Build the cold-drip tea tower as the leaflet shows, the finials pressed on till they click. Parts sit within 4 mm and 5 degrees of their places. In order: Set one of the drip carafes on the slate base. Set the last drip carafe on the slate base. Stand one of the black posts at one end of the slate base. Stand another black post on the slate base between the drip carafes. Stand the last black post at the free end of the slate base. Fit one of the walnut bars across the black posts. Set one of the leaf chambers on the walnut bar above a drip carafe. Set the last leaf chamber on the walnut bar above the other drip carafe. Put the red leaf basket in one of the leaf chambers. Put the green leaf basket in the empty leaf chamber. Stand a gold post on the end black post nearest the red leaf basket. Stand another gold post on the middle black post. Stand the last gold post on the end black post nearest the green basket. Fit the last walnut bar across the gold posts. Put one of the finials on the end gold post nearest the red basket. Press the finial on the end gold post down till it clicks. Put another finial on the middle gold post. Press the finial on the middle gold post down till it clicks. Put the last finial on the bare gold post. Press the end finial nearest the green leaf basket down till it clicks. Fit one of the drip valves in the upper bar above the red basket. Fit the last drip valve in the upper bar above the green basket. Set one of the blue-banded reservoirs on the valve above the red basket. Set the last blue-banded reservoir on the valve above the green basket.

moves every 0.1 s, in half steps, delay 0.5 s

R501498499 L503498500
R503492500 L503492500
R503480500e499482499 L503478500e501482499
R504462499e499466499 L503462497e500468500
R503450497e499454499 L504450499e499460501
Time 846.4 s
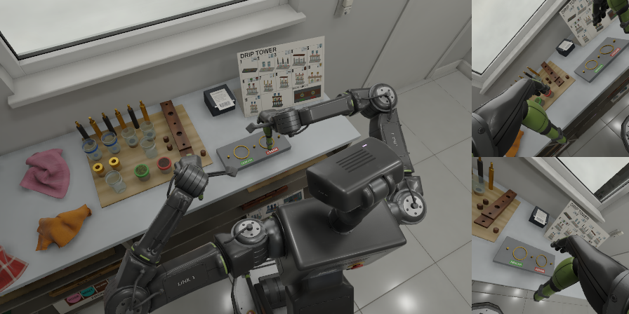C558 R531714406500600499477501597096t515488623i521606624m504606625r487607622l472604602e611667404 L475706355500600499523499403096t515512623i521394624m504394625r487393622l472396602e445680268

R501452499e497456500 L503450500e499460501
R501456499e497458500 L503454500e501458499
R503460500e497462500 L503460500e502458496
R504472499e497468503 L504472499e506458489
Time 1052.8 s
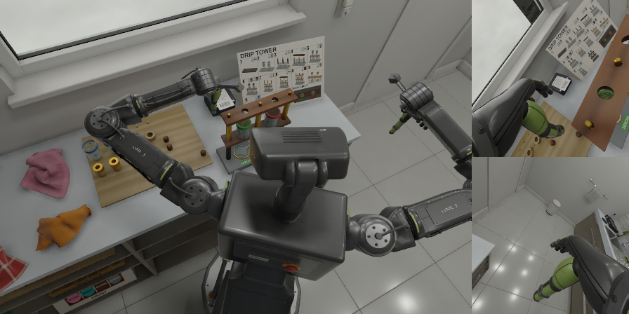C558 R650699405499600499593502537096t515488623i521606624m504606625r487607622l472604602e661663328 L484707432499600500489500401073t515497624i524409625m507409625r490460566l479461559e415664374

L481616485501510499500
L486598488500506500500
L492578491500504500500
L497542494
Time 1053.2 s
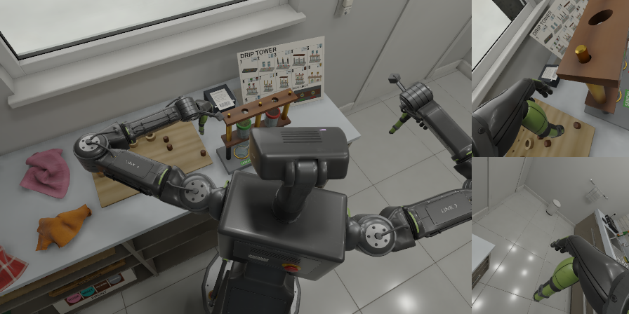C558 R649699405499600499593502537096t515488623i521606624m504606625r487607622l472604602e661663328 L475733427500600501474501403073t515497624i524409625m507409625r490460566l479461559e406677360

L499512496
hold
hold
hold
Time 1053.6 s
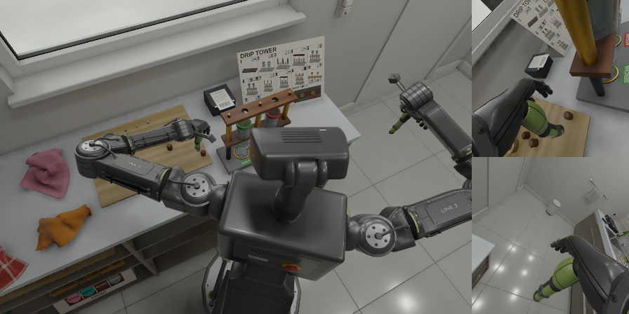C558 R649699405499600499593502537096t515488623i521606624m504606625r487607622l472604602e661663328 L472756424501600500467501405073t515497624i524409625m507409625r490460566l479461559e405680357

hold
L501498501
L503498503
hold
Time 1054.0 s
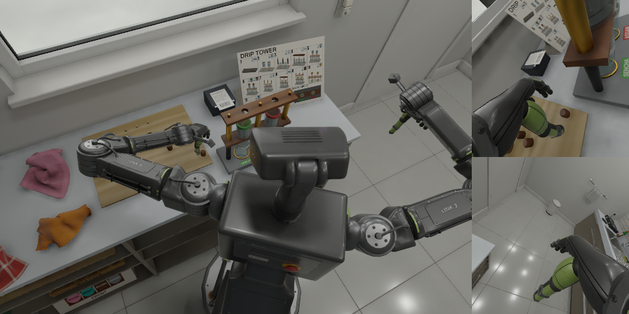C558 R649699405499600499593502537096t515488623i521606624m504606625r487607622l472604602e661663328 L471760424501600501467501406073t515497624i524409625m507409625r490460566l479461559e406681358

hold
hold
L499520499499500501500t500495500i500505500m500505500
L499542499498500504500e512502530
L499556499t500495500i500505500m500505500
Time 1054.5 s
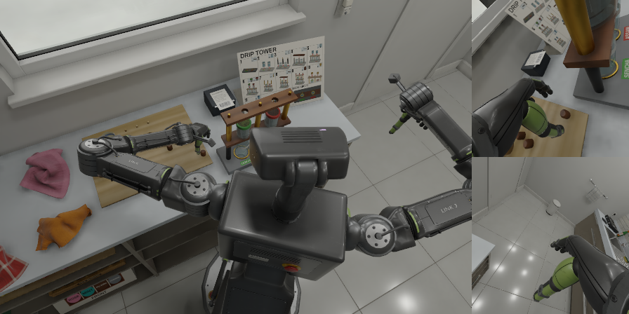C558 R650699405499600499593502537096t515488623i521606624m504606625r487607622l472604602e661663328 L472760424501600501467501406073t515497624i524409625m507409625r490460566l479461559e406681359

L500554500t500496500i500505500m500505500
L500546497t500496500i500505500m500505500
L500532497t500496500i500505500m500505500
L500520497t500496500i500505500m500505500
L500510497t500496500i500505500m500505500
